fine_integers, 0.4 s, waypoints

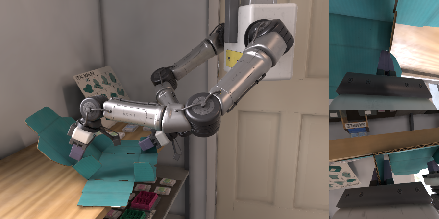R 474 96 39, 86 -16 -48, 18 98 0, 5. L 697 283 93, 43 -8 -90, 19 98 1, 0. Base. Camera 518 1241 483, -11 -96 -26, -99 12 -2
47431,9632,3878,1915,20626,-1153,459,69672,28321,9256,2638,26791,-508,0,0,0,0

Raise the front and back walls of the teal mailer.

47663,9516,3867,1965,20520,-1247,29,65426,28764,8764,2626,26892,-545,0,-3,2,-1
